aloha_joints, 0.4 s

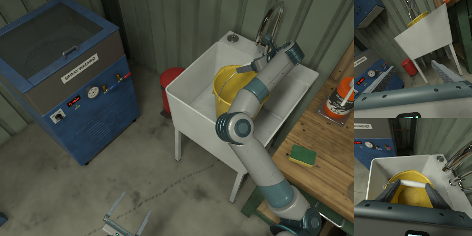R joints 128 -3 79 91 -88 -90 106, 569 -629 1035, 63 -19 -75, -29 -96 0, 89. L joints 35 36 -22 110 100 -57 119, 618 87 733, 26 -95 -18, -91 -18 -38, 128. Torso joints 369. Camera 239 205 1891, 38 -41 -83, -76 -65 -3
[0.610, 0.632, -0.390, 1.924, 1.742, -0.996, 2.076, 1.00, 2.233, -0.049, 1.380, 1.580, -1.541, -1.567, 1.845, 0.70, 0.369]

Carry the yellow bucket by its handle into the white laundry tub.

[0.608, 0.632, -0.390, 1.924, 1.743, -0.996, 2.074, 1.00, 2.134, -0.019, 1.441, 1.639, -1.445, -1.510, 1.775, 0.62, 0.370]
